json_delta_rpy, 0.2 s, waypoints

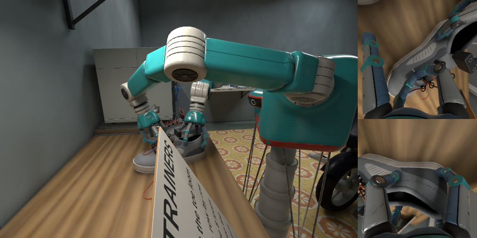R 372 196 62, 8 41 -91, -99 13 -3, 83, tips 0 -50 123, 56 0 123, 0 47 123, -56 0 123. L 484 256 79, -35 -8 -93, -68 -66 31, 0, tips 0 6 112, 93 0 111, 0 -7 112, -92 0 113. Base. Camera 207 803 364, 31 -90 -30, -95 -32 -3

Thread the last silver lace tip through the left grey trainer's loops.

{"right": {"position": {"x": 0.7, "y": -0.1, "z": -0.2}, "rotation": {"roll": 0.4, "pitch": 0.2, "yaw": -0.1}, "grip": 0.55, "thumb": {"thumb_x": 1.0, "thumb_y": 29.0, "thumb_z": -6.0}, "index": {"index_x": -49.0, "index_y": 2.0, "index_z": -13.0}, "middle": {"middle_x": 10.0, "middle_y": -46.0, "middle_z": -16.0}, "ring": {"ring_x": 35.0, "ring_y": 2.0, "ring_z": -4.0}}, "left": {"position": {"x": 2.5, "y": -1.3, "z": -2.0}, "rotation": {"roll": -0.3, "pitch": -0.2, "yaw": 0.2}, "thumb": {"thumb_x": 0.0, "thumb_y": -4.6, "thumb_z": -3.5}, "index": {"index_x": -1.1, "index_y": 0.0, "index_z": -0.1}, "middle": {"middle_x": 0.0, "middle_y": 7.2, "middle_z": -4.9}, "ring": {"ring_x": -1.9, "ring_y": 0.0, "ring_z": -1.7}}, "base": {"forward": 0.7, "left": 0.0, "turn_left": 0.0}}
